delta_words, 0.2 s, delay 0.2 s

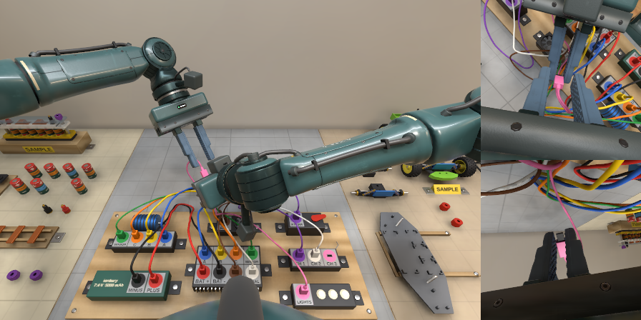R -67 375 337, -46 65 61, -80 0 -60, 12. L -80 328 357, 40 76 -51, -79 1 -61, 26. Base. Head 0 43. Camera 1295, 0 68 73, 100 0 0

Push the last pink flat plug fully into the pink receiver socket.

R right 0 close 12 L left 3 down 15 away 2 tipaway 0 B500500500
